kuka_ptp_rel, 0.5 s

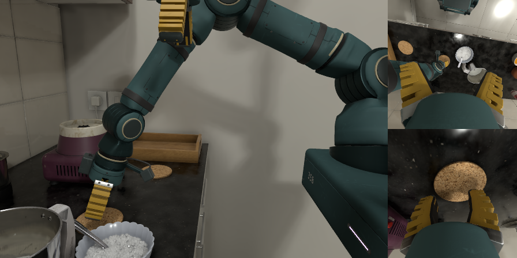R joints -10 60 -4 90 -46 18 31, 652 -55 32, 32 10 -94, -29 96 0, 55. L joints -34 22 -2 99 -17 70 40, 465 0 369, 0 0 -100, 0 100 0, 87. Torso joints 226. Camera 396 463 343, 8 -97 -24, -100 -9 2

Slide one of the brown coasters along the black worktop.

R: PTP_REL {A1 -0.10, A2 1.01, A3 1.42, A4 -2.82, A5 0.88, A6 2.35, A7 -0.83}
R: GRIP(54.0)
L: PTP_REL {A1 0.08, A2 0.06, A3 -0.02, A4 -0.08, A5 0.02, A6 0.00, A7 -0.10}
